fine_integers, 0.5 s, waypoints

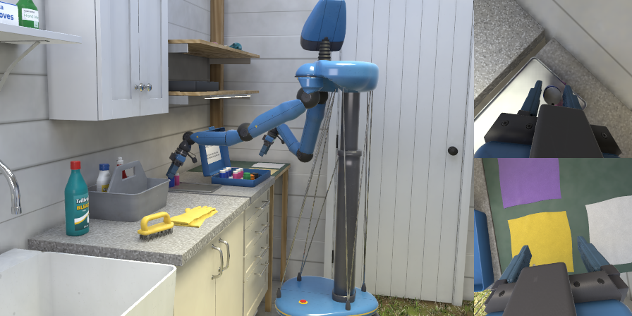R 449 -465 112, 44 0 -90, 0 -100 0, 94. L 800 247 64, 40 26 -88, 54 -84 0, 44. Base. Camera -253 2765 538, 26 -96 -14, -96 -26 1
44939,-46475,11208,-30594,11,-7005,9400,80008,24698,6429,-27931,-8258,-7116,4361,0,0,0

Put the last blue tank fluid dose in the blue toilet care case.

44896,-46495,11237,-30592,11,-7006,9400,80009,24729,6256,-27939,-8254,-7117,2961,12,-61,-8
